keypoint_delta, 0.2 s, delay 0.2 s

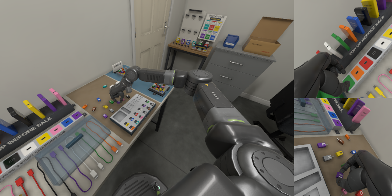R -157 472 424, 0 100 0, -100 0 -4, 4, tips 15 33 125, 16 59 126, 6 44 67, -10 41 60, -21 40 54. L -556 386 -26, 1 100 0, 64 -1 -77, 10, tips 15 -29 124, 16 -64 125, 6 -43 74, -10 -40 66, -21 -39 60. Base. Head -29 40. Camera 508, 4 72 70, 100 -6 0

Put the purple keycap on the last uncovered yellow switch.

R588452551495500495505500504t502507498i501495498m500500500r499501499l500500499 L501499500502500497497500503t500500500i500500500m500500500r500500500l500500500 B500500500
